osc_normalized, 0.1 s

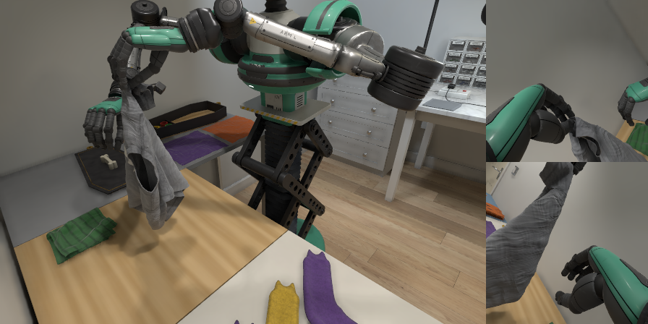R 573 -69 1034, 40 34 -85, 64 56 53, 27, tips 15 25 125, 21 68 126, 4 68 125, -13 69 121, -27 71 110. L 555 82 1207, 47 -33 -82, -67 47 -57, 0, tips 15 -44 122, 21 -57 126, 4 -54 124, -12 -51 122, -28 -53 109. Base. Camera 772 616 1330, -59 -63 -50, -71 70 -5

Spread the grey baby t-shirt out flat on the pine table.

[0.000, 0.000, 0.000, 0.000, 0.000, 0.000, 0.42, 0.000, 0.000, 0.000, 0.000, 0.000, 0.000, 0.000, 0.000, 0.000, 0.000, 0.000, 0.000, 0.000, 0.000, 0.000, 0.000, 0.000, 0.000, 0.000, 0.000, 0.000, 1.00, 0.000, 0.000, 0.000, 0.000, 0.000, 0.000, 0.000, 0.000, 0.000, 0.000, 0.000, 0.000, 0.000, 0.000, 0.000, 0.000, 0.000, 0.000]
